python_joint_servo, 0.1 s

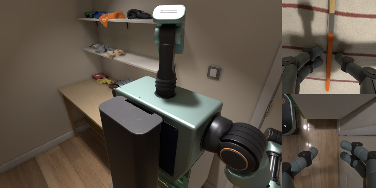R joints 5 22 117 38 -105 15, 458 -252 113, 20 26 -94, 98 0 21, 40, tips 0 -29 145, 12 28 146, -12 28 146. L joints 4 -9 106 -9 -108 -4, 433 196 18, 2 0 -100, -100 2 -2, 20, tips 0 19 146, 12 -18 147, -12 -18 147. Torso joints 724. Base. Camera -315 -270 816, 61 64 -48, 71 -70 -3
right.servo_j([0.087, 0.381, 2.050, 0.668, -1.835, 0.259])
right.gripper.move(0.040)
right.move_thumb(0.000, -0.029, 0.145)
right.move_index(0.012, 0.028, 0.146)
right.move_middle(-0.012, 0.028, 0.146)
left.servo_j([0.061, -0.156, 1.841, -0.163, -1.880, -0.065])
left.gripper.move(0.020)
left.move_thumb(0.000, 0.019, 0.146)
left.move_index(0.012, -0.018, 0.147)
left.move_middle(-0.012, -0.018, 0.147)
torso.move(0.724)
base.move(0.000, 0.000, 0.000)

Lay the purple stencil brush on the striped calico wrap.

right.gripper.move(0.041)
right.move_index(0.012, 0.028, 0.147)
right.move_middle(-0.012, 0.028, 0.147)
left.servo_j([0.065, -0.157, 1.856, -0.164, -1.898, -0.068])
left.gripper.move(0.021)
